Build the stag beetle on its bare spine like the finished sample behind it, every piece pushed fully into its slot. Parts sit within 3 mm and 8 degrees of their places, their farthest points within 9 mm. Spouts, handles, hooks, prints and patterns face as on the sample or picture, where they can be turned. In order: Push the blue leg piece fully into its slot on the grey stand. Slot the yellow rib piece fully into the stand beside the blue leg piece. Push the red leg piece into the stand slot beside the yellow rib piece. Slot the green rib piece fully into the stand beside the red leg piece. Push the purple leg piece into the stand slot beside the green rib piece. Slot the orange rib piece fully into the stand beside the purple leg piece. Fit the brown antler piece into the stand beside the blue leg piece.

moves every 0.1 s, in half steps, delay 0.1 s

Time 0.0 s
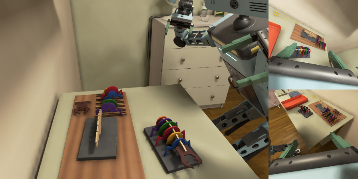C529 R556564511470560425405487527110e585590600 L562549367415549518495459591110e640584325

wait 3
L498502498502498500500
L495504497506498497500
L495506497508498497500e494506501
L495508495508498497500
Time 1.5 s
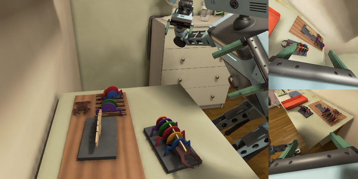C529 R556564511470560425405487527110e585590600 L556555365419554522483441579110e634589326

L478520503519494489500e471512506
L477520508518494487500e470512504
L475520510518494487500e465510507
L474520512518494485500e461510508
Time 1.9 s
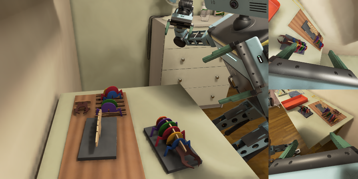C529 R556564511470560425405487527110e585590600 L551559366423558526474433570110e628591327

L472520514516496485500e461506508
L470520519514496486500e461504508
L469520525514496484500e457502509
L468520529512498484500e453500511
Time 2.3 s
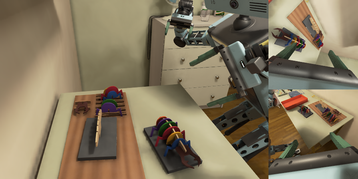C529 R556564511470560425405487527110e586590600 L545564370429563531464429560110e619593329

L467524533509500482500e453498511
L466526540506502483500e451496513
L466526546504504483500e452496515
L469526549502506484500
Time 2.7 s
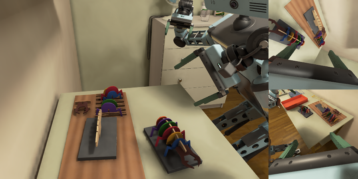C529 R556564511470560426405487527110e585590600 L537569378438570535455431557110e609593331

L471526549500508484500
L471526551498506484500e452486517
L473524551494506485500e454478517
L477522550492506485500e454476519
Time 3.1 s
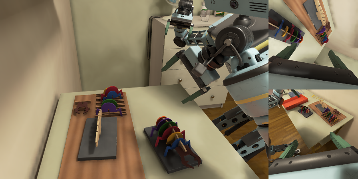C529 R556564511470560426405487527110e585590600 L531575390449578537449438560110e598590335

L479522548490504485500e456474519
L481522545488504486500e458472518
L482520541486504488500e461468520
L484520539484502488500e461468522
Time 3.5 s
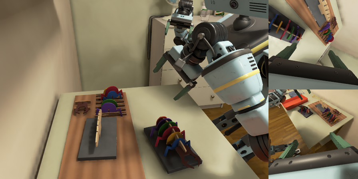C529 R556564511470560425405487527110e585590600 L527579400460586531445450567110e588585340

L485520535484500490500e465466522
L486518528482498491500e470462519
L489516522480498491500e472460518
L491514518481498493500e476462518
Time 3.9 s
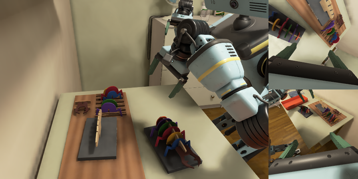C529 R556564511470560425405487527110e585590600 L524583407466592519442464573110e581577344

L490514514481496495500e477462520
L489510510479496495500e480462517
L491510505479496495500e481464519
L490508501481494497500e486462516
